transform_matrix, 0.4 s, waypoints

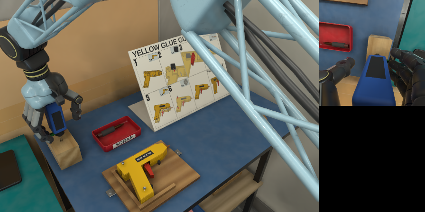R 886 50 886, 0 -9 -100, 1 100 -9, 79, tips 0 -52 176, 30 50 178, 0 50 178, -30 51 178. Camera 233 230 1407, 59 -53 -60, -67 -74 -1
matrix: -1.000 0.013 -0.001 0.886 0.013 0.996 -0.091 0.050 -0.001 -0.091 -0.996 0.886; gripper: 0.079; thumb: 0.000 -0.052 0.176; index: 0.030 0.050 0.178; middle: 0.000 0.050 0.178; ring: -0.030 0.051 0.178

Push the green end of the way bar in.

matrix: -1.000 0.014 0.008 0.885 0.012 0.975 -0.220 0.041 -0.011 -0.220 -0.975 0.884; gripper: 0.080; thumb: 0.000 -0.053 0.176; index: 0.030 0.051 0.178; middle: 0.000 0.051 0.178
